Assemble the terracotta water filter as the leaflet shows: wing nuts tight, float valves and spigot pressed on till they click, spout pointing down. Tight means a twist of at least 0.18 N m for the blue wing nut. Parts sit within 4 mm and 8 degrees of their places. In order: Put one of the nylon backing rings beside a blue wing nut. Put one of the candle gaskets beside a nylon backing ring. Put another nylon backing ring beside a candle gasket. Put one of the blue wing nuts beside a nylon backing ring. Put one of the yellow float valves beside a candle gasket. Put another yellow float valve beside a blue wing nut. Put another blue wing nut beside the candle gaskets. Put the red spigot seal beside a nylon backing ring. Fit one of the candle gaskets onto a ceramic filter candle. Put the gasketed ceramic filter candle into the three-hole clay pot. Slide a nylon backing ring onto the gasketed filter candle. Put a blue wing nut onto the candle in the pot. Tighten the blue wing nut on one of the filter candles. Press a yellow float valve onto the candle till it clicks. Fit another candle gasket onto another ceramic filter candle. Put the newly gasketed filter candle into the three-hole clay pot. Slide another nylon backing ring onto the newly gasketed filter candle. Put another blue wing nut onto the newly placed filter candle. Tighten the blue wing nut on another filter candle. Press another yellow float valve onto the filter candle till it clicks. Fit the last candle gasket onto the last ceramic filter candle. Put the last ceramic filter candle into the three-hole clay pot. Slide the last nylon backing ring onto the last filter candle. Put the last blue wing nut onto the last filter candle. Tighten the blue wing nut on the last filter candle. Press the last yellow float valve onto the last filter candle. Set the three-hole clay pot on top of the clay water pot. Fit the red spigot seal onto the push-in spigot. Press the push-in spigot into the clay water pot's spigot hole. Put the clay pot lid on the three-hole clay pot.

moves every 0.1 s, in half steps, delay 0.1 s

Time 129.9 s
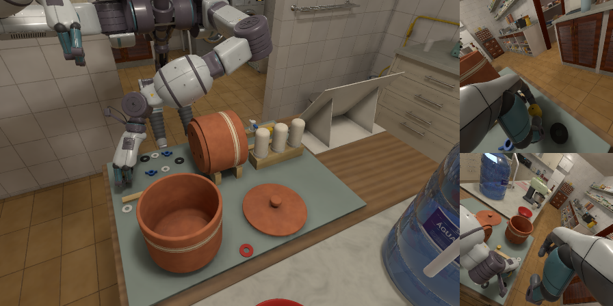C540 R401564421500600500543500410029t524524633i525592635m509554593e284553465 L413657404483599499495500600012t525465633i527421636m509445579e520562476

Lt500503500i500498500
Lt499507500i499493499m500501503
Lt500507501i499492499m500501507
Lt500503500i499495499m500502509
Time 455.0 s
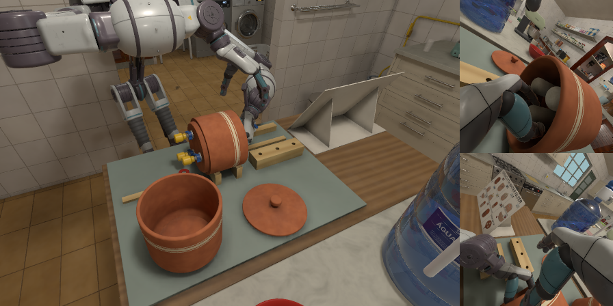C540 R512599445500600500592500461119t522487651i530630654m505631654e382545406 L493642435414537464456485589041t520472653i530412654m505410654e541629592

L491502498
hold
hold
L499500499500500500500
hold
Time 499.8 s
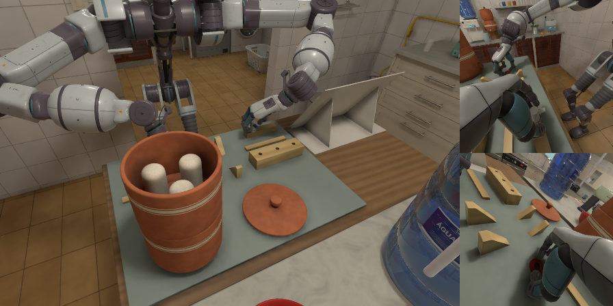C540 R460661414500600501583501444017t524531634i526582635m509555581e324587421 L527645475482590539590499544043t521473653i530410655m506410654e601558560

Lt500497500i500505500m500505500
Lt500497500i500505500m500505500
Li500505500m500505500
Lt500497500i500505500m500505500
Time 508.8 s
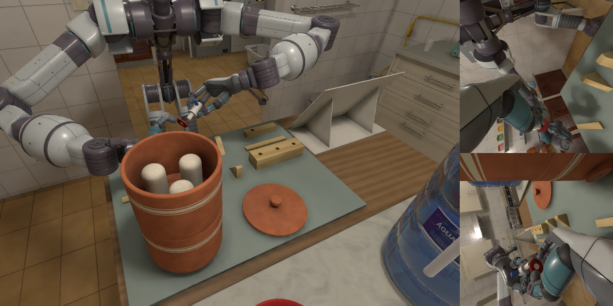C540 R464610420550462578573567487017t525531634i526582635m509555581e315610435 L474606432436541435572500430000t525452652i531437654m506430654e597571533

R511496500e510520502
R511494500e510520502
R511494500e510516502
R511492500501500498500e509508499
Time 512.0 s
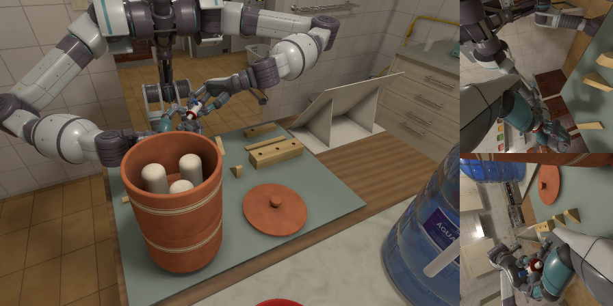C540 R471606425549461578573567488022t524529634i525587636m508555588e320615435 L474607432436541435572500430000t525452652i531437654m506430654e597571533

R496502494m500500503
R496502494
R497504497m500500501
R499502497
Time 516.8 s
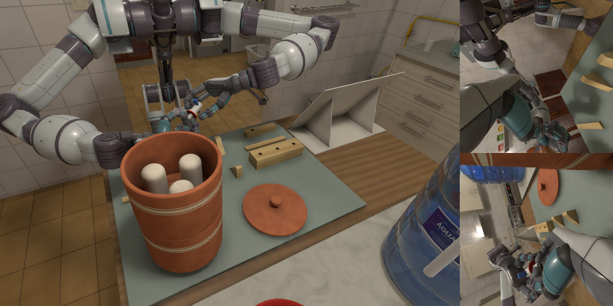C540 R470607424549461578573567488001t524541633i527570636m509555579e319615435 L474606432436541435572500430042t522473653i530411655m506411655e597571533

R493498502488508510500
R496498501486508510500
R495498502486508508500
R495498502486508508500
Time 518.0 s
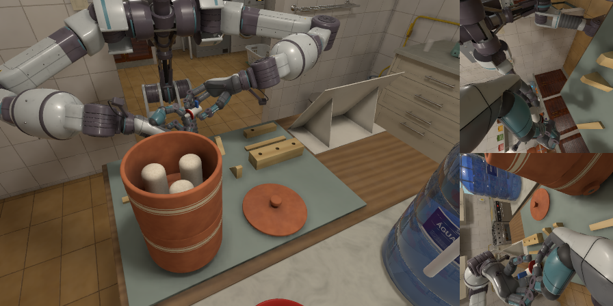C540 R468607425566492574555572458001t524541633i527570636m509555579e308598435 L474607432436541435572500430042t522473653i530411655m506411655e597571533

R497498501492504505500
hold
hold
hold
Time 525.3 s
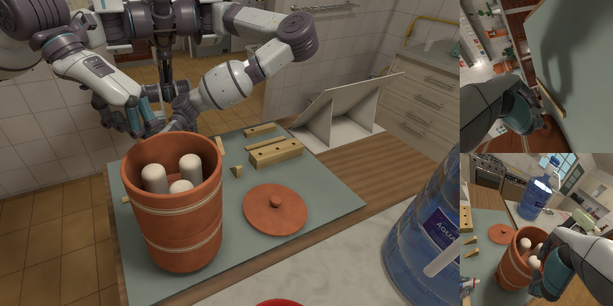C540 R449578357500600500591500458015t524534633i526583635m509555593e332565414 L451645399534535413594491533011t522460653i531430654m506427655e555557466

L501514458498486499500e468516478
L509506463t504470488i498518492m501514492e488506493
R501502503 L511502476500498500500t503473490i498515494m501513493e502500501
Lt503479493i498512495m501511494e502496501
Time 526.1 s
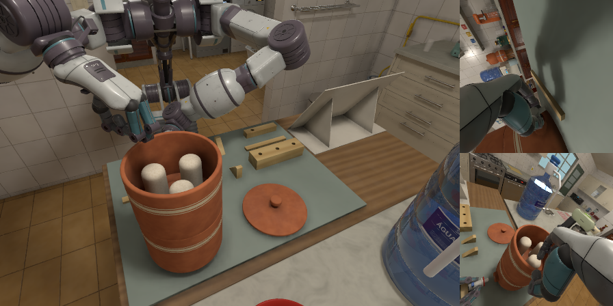C540 R449579357500600500591500458015t524534633i526583635m509555593e332566414 L452648390542534416590490542011t523460653i530429654m506427654e548562461

R500508500 L503502492
R500512500 L503502491
R500514500 L503502492498500499500
R500512500 L501500492
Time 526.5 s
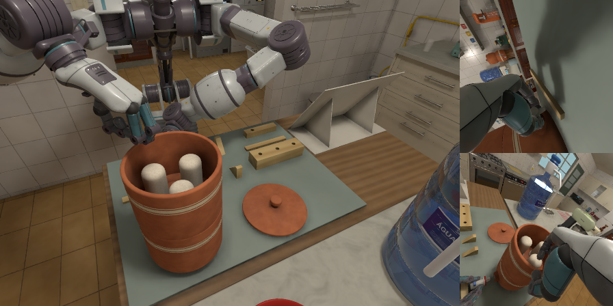C540 R450581357500600500591500458015t524534633i526583635m509555593e331566414 L452648389543534416590490542011t522460653i530429654m506427654e548562461

R500512500 L501502492
R498510499 L502500490
R498512499 L503502491500498500500
R500512500 L503502491
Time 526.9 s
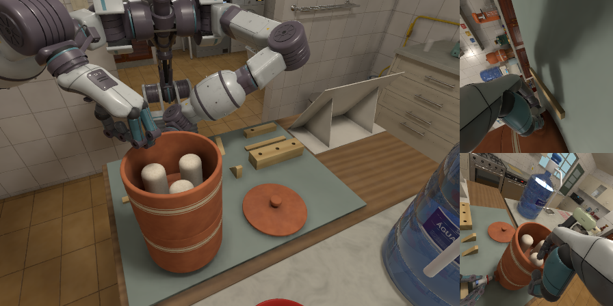C540 R449583357500600500591500458015t524534633i526583635m509555593e331568415 L453648387543533416590490542011t522460653i530429654m506427654e548563461

R500512500 L503502492
R500512500 L502500494
R500512500 L504500495
R500512500 L504500495
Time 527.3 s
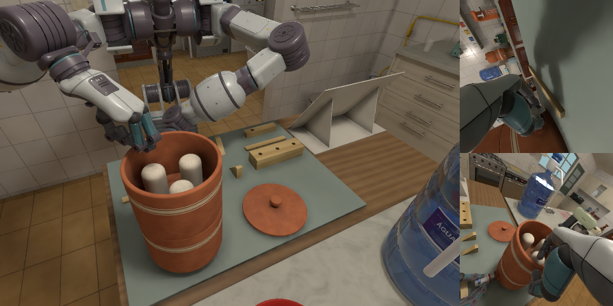C540 R449586357500600500591500458015t524534633i526583635m509555593e331569415 L453648385543533416590490543011t522460653i530429654m506427654e548563461

R498512499 L504500495
R498512499 L502500494e496492499
R498512499 L502500494
R500510500 L502498494t501478493i499512496
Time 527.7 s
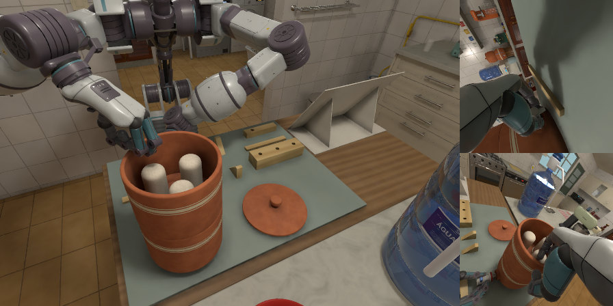C540 R449588357500600500591500458015t524534633i526583635m509555593e330570415 L454648384543533416590490543011t522460653i530429654m506427654e548563461

R500514500 L501502496
L503500492
L505500491
L505500491
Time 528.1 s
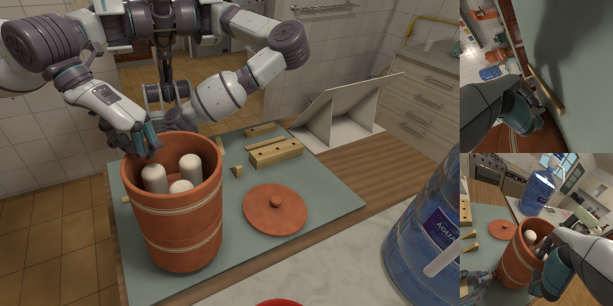C540 R449590357500600500591500458015t524534633i526583635m509555593e330571416 L454649383543533416590490543012t522460653i530429654m506427654e548562461

L505498493
L505500493
L505500493
L503500492
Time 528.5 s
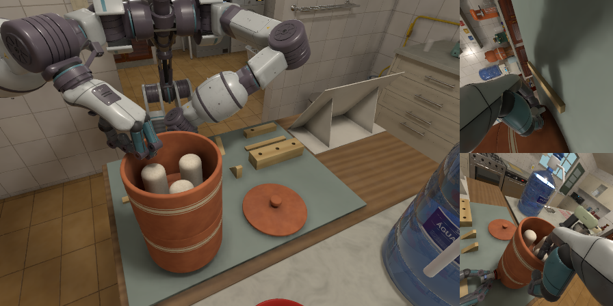C540 R449590357500600500591500458015t524534633i526583635m509555593e330571416 L455649382543533416590490543012t522460653i530429654m506427654e548562461

L503500492
hold
L500500500t501475491i499514495m500513494
hold
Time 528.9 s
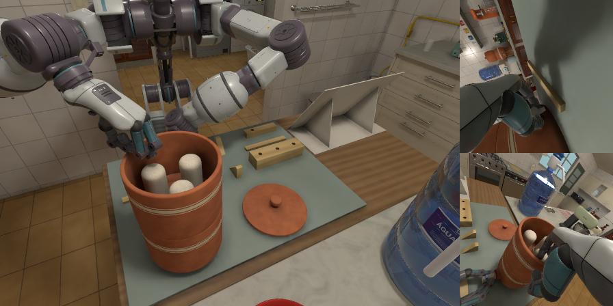C540 R449590357500600500591500458015t524534633i526583635m509555593e330571416 L455648381543533416590490543012t522460653i530429654m506427654e548562461

hold
hold
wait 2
Rt500502500i500497500 Lt501478493i500512496m501512495
Rt500504500i500495500
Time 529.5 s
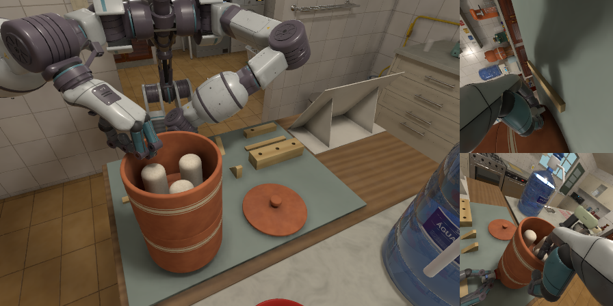C540 R449590357500600500591500458015t524534633i526583635m509555593e330571416 L455648381543533416590490543011t522460653i529429654m505428654e548562461

hold
Rt500503500i500495500
Rt500502500i500495500
Rt500502500
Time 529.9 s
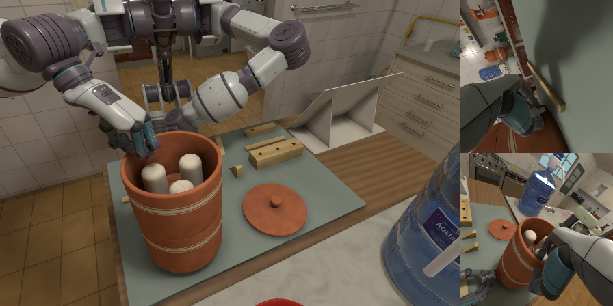C540 R449590357500600500591500458008t524537633i526577635m509555593e330571416 L455648381543533416590490543011t522460653i530429654m505428654e548562461

Rt500502500i500495500
Rt500503500i500495500
Rt500504500i500495500
Rt500504500i500501500
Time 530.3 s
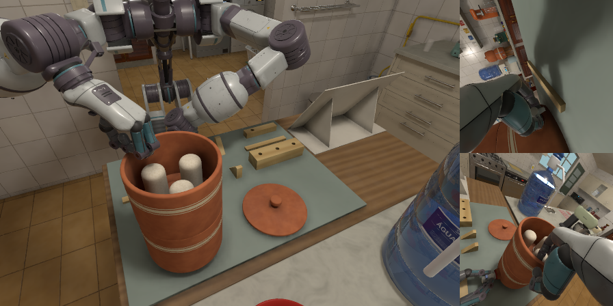C540 R449590357500600500591500458003t524540633i527572636m509555593e330571416 L455648381543533416590490543011t522460653i530429654m505428654e548562461

Rt500504500 Lt501475491i499514494m502513493
Rt500504500 Lt501472489i499516493
Rt500504500
Rt500504500 L502500501t501478493i500511496m501512494
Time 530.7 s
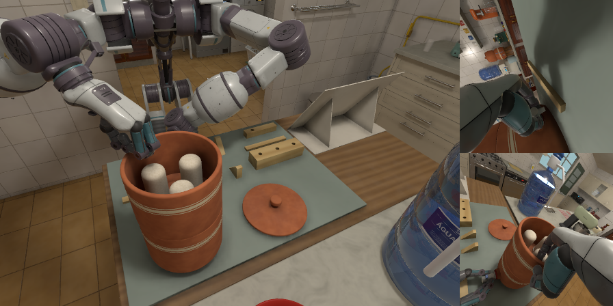C540 R449590357500600500591500458000t524545633i527573636m509555593e330571416 L455648381543533416590490543011t521460653i529430654m506428654e548562461

Rt500504500
Rt500500499i500498499
Rt501506496i501491496m500500498
Rt502512492i503486492m500499496
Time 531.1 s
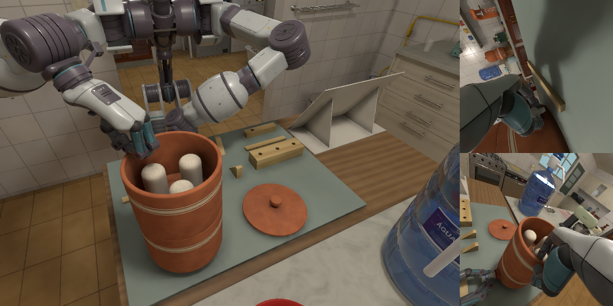C540 R449590357500600500591500458000t524547633i527573636m509555593e330571416 L455648381543533416590490543012t521460653i530430654m506427654e548562461

Rt502515491i503484491
Rm500500496 Lt501475491i499513495m500513493
Rt502515492m500500496
Rm500500496
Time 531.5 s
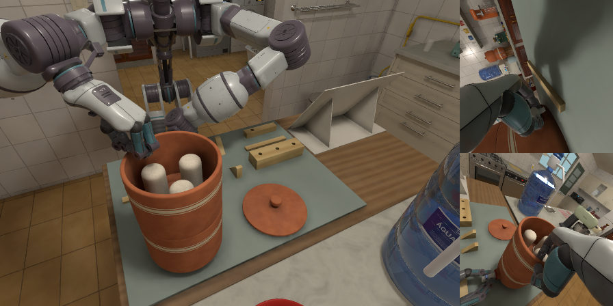C540 R449590356500600500591500458000t524548632i527571635m509554588e330571416 L455648381543533416590490543011t521460653i530430654m506427654e548562461

Rm500500496 Lt501476492i500512496
L501500498t501478493i500511496m502512494
R500500500m500500496 L502500494
R500502500 L505500493t501477492i499512495m501513494
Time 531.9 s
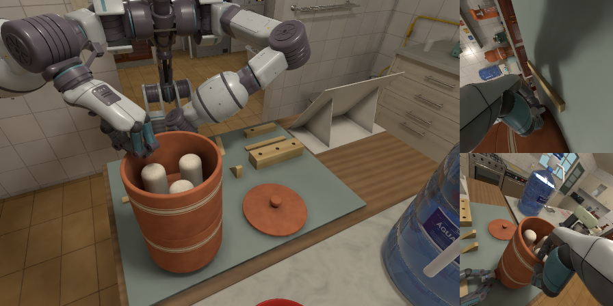C540 R449590357500600500591500457000t524548632i527571635m509554583e330571416 L455648381543533416590490543011t521460653i530430654m506427654e548562461

R500504500m500500497 L506500489t501473490i499514494m501514493
R502506501m500501498 L507500486t502470489i499516494m501515493
L511500483t502469488i499516493m501515492
L511500481
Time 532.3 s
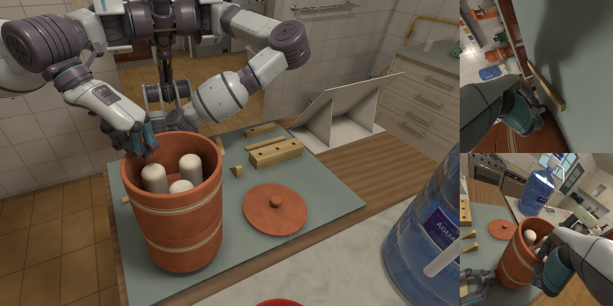C540 R449590357500600500590500457000t524548632i527571635m509555580e330571416 L455648381543534416590490542011t522460653i531430654m506428654e549562461

L513500477
L513500477t503468488i498519492m501511496
hold
hold
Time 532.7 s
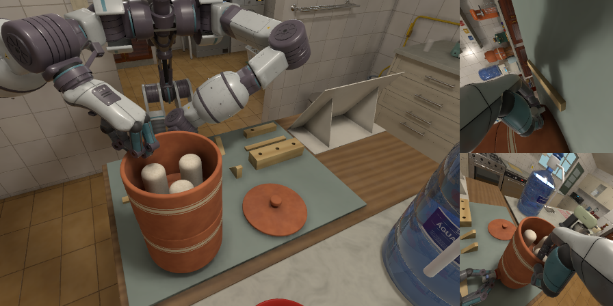C540 R449590357500600500590500457000t524548632i527571635m509555579e330571416 L456648380543534416590490542011t522460653i530430654m505428654e549562461

hold
R500504500 L510500484
R500502500 L506500489498498499500
R501500498 L504500495
L503500499e497492497
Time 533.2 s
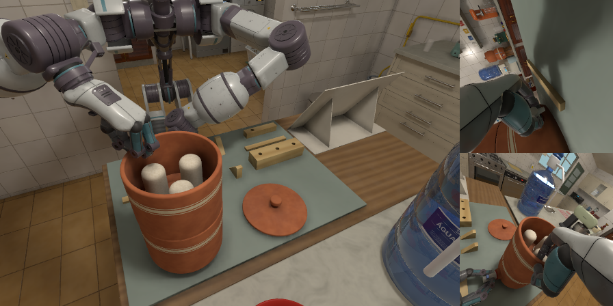C540 R449590357500600500590500457000t524548632i527571635m509555579e330571416 L456649380543533416590490543011t521460653i529430654m506427654e549563461

R500498500 L499498504500500500500e496496499
L497500508e498498499
Lt504472489i500518492
Lt504471489i500519492
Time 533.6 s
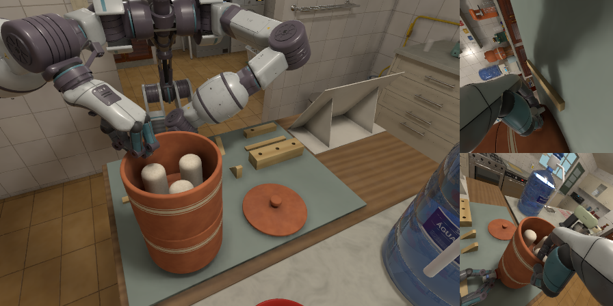C540 R449590357500600500590500457000t525548632i527571635m509555579e330571416 L456649380544533416590490543011t521459653i529429654m506426655e548562461

Lt504469488i500520491m501513494
hold
L497500508
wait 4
L499500504t502484495i499510496m501507497
L500500500t500499500i500501500m500501500
Lt500501500i500499500m500499500
hold
Lt500500499i500499500m500499500
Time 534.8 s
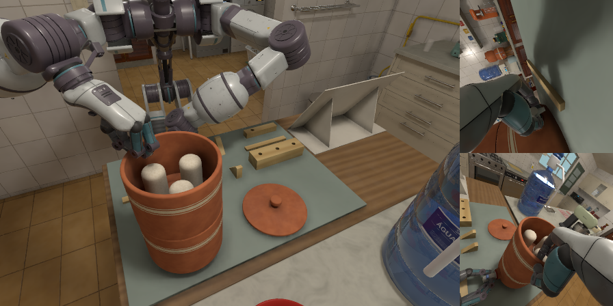C540 R449590357500600500590500457000t524548632i527571635m509555579e330571416 L456648380543533416590490543014t521461653i530428655m505426655e548562461

L499498502t500500499m500499500
L492494516t500504500i500495500m500495500
L483488534t500502500
L471476551499500502500t500505500i500492499m500494499e495492496
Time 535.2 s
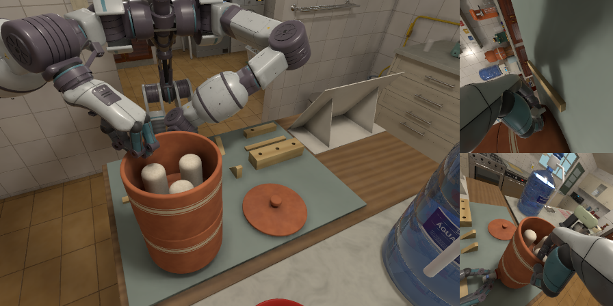C540 R449590357500600500590500457000t524548632i527571635m509555579e330571416 L455648382543533416590490543020t521463653i530424655m505422655e548562461

L465462555500502506500t500506501i500491500m500494500e497482497
L461436543500504513500t500509501i500489500m500492500e507474505
L463414527499506521500t500511500i500490500m500490500e519466513
L463396514499506525500t500511500i500490500m500489500e523460519
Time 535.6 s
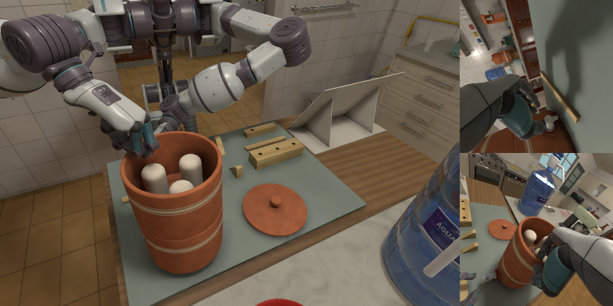C540 R449590357500600500590500457000t524548632i527571635m509555579e330571416 L448638392539535415591496541036t521470653i530413654m505414655e549560461

Rt501511494i502488494m500501499 L464398512501508526500t500510500i500491500m500490500e524464522
Rt501504498i501496498m500500499 L465396508500510528500t500506500e527466525
Rt500499500i500501500m500499500 L466400507500512530500e531472526
Rm500499501 L469396504501512532500e534472529
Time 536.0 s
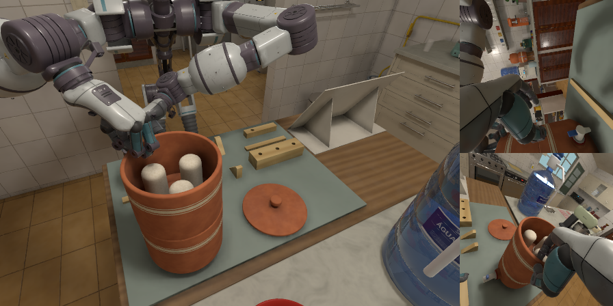C540 R449590357500600500591500457000t524548632i527571635m509556579e330571416 L439617394527543414593514535058t521481653i530403654m505403655e553552465

Rt500499500i500501500 L471394502503514533500e536474535
Rt500499500 L477394500505518532500e541472540
R500496500t500497500i500503500 L484394498507520532500e544476544
R499486502t500491500i499507499m500500504 L494404498514520533500e548474549
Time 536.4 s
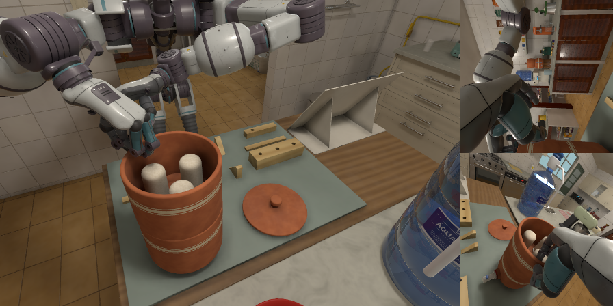C540 R449590357500600500591500458000t524546633i527573635m509555580e330570416 L433596395508549413591533527058t521481653i530403654m505402655e560545472

R500462500t500490500i499509499m500500507 L508408496519520530500e548468556
R500438500i499505500m500499509 L526418493522518527500e546456561
R498440506m500500508 L544444495526518522500
R478440524i500499501m500500506 L566468488532514518500
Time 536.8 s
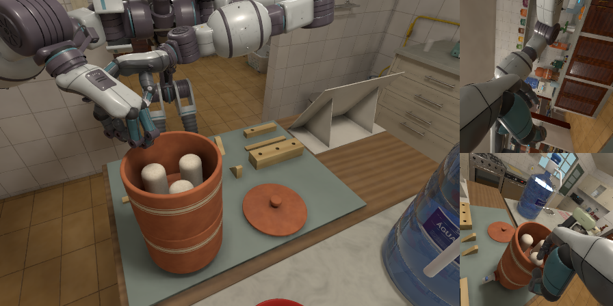C540 R449582357500600500591500458011t524537633i526581635m509554588e331568415 L434579394486560421585548521059t521481653i530403654m505402655e569538482

R457446542i500499500 L583484483536510513500
R436464560 L594508481538504507500
R427474567m499500501e425488543 L597520480535500502500
R423478570 L600532477534496500500
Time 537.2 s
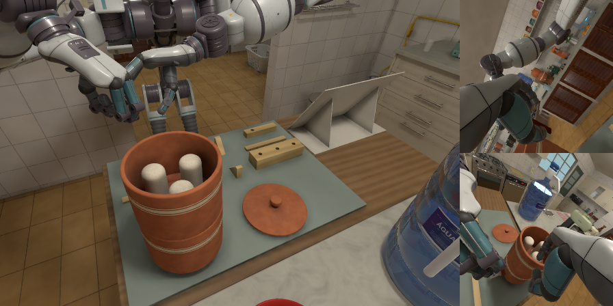C540 R440572366500600499591500458011t524536633i526580635m509554592e324565418 L451578392476575438583549527059t521481653i530403654m505402655e574523496

R425480571 L601538475531492496500
R428484569 L602546478530488494500
R429482568 L600548477530488494500
R430480568 L597548478528486493500e439426497
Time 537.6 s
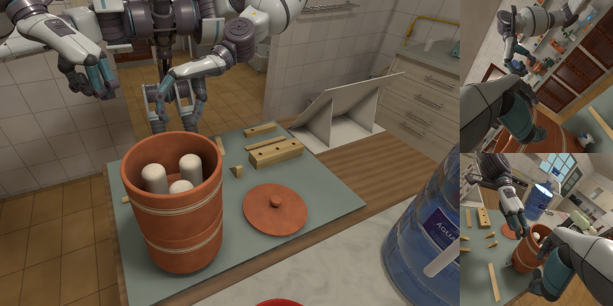C540 R425567380500600499591499458011t524536633i526580635m508554592e308563428 L471587389479586454582541541059t521481653i530403654m505402655e568503503

R434482563e440486555 L595550479526484493500e448448490
R450486550 L594552481524484492500e471476487
R467490533 L592550480522484491500e496504488
R486498516 L593556479522482491500e515528488
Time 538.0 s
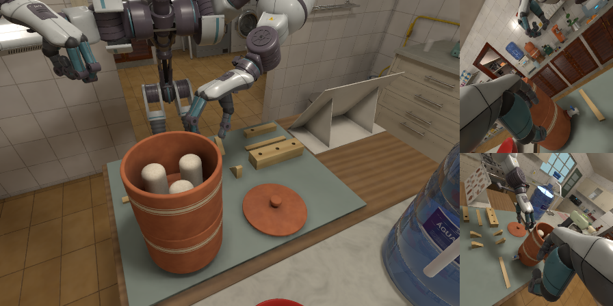C540 R413564392500600499591499458011t524536633i526580635m508554592e296561439 L490597386486594468578530555059t521481653i530403654m505402655e560493502

L593560479522482493500e519536488
R501500498 L591558478521482495500e517536487
L589558479519482494500e516538485
L584560480517482494500e515540482
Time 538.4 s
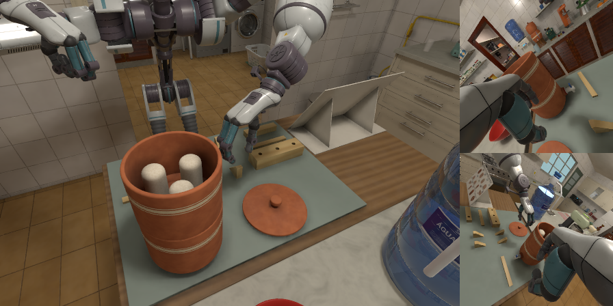C540 R412564393500600500591500458011t524536633i526580635m508554592e294560441 L509609382493598482572518567059t521481653i530403654m505402655e564500500

L582560479515482495500e512540479
L580564478515482495500e509542476
L579568476515482495500e505542474
L568568478513484494500e504546472
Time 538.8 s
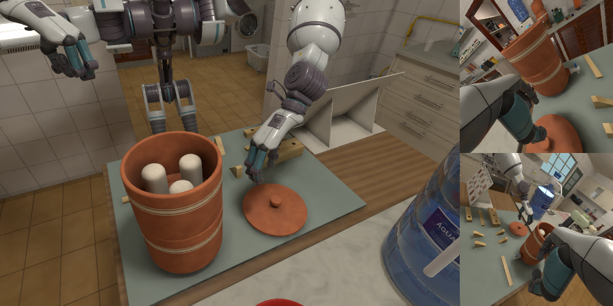C540 R411564393500600500591500458011t524536633i526580635m508554592e294560441 L526622379498600493563507577059t521481653i530403654m505402655e567510496

L553562483510486495500e506542479
L531554492e510542484
L515542495501496498500e514540492
L504528499
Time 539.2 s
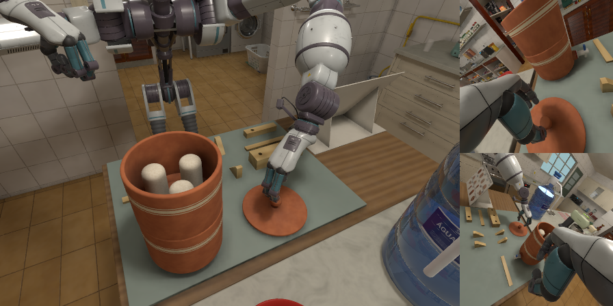C540 R411564393500600500591500458011t524536633i526580635m508554592e294560441 L536634376500600499557500582059t521481653i530403654m505402655e569519491

hold
hold
L497500501
hold
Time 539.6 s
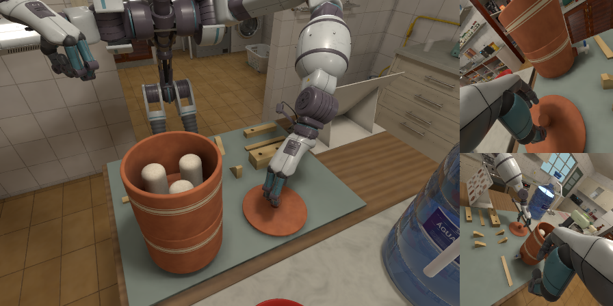C540 R411564393500600500591500458011t524536633i526580635m508554592e294560441 L536636376501600499556500583059t521481653i530403654m505402655e570522491

hold
hold
R501502498
hold
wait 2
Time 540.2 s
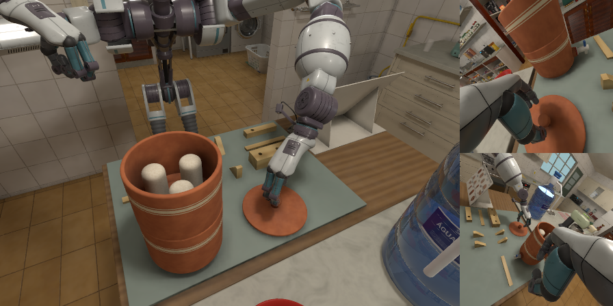C540 R411564393500600500591500458011t524536633i526580635m508554592e294561441 L536637376501600499557500582059t521481653i530403654m505402655e570522491

L501520503e507518498
L501538504e513534498
L502550505e521550501
L501542503e519548501
L502538501e515544499
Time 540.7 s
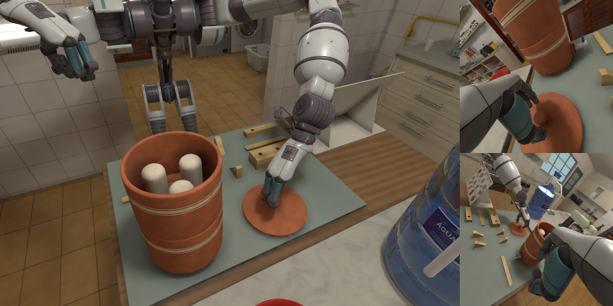C540 R411564393500600500591500458011t524536633i526580635m508554592e294561441 L536643377501600499557500582059t521481653i530403654m505402655e572528491

L497532501e513538500
L498518499500500500500
hold
hold
